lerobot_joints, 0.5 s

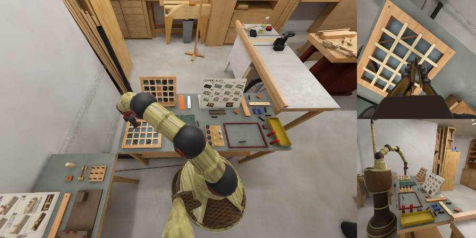R joints -38 51 25 61 0 43 -77, 591 446 944, -1 -1 -100, 90 43 -1, 7. Torso joints 416. Base. Camera 45 184 1890, 48 -11 -87, -22 -98 1
{"j1.pos": -38.4, "j2.pos": 51.1, "j3.pos": 25.1, "j4.pos": 60.9, "j5.pos": 0.1, "j6.pos": 43.3, "j7.pos": -77.3, "grip.pos": 6, "t1.pos": 416.3, "forward.pos": 0.0, "left.pos": 0.0, "turn_left.pos": 0.0}

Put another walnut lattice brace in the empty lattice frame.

{"j1.pos": -42.2, "j2.pos": 58.4, "j3.pos": 21.5, "j4.pos": 53.2, "j5.pos": 0.4, "j6.pos": 47.0, "j7.pos": -81.5, "grip.pos": 0, "t1.pos": 416.3, "forward.pos": -0.1, "left.pos": 0.0, "turn_left.pos": 0.0}
